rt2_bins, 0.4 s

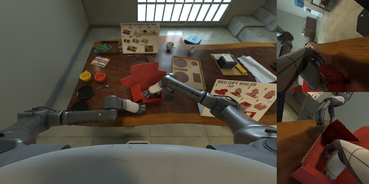R 548 -115 19, 7 2 -100, -22 98 1, 58, tips 12 12 134, 25 86 135, 7 88 135, -11 89 132. L 433 10 82, 59 -26 -77, 44 89 4, 65, tips 12 -10 134, 25 -91 135, 7 -91 135, -11 -92 131. Base. Head 0 57. Camera 122 1 756, 54 0 -84, 0 -100 0

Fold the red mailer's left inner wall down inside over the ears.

0 128 128 128 128 128 128 85 128 128 128 128 129 128 128 128 128 128 128 128 128 128 136 122 129 128 98 128 128 128 128 128 128 128 128 128 128 128 128 128 128 128 128 128
